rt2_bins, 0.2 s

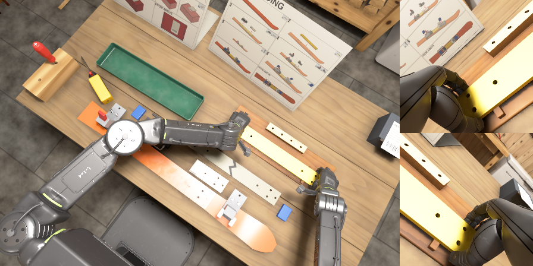R 656 -374 27, 0 0 -100, 100 0 0, 47, tips 13 11 104, 18 70 105, 4 71 105, -11 71 102, -23 68 92. L 657 -55 27, 0 0 -100, -100 0 0, 47, tips 13 -11 105, 18 -70 105, 4 -71 105, -11 -71 102, -23 -68 92. Base. Camera 365 -65 972, 20 12 -97, 58 -81 2

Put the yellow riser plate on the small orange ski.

0 128 128 129 128 128 128 154 128 129 127 127 125 127 128 125 127 128 127 129 128 125 128 128 128 129 128 128 128 154 127 127 128 127 131 128 128 131 128 128 128 128 128 131 128 128 128 128
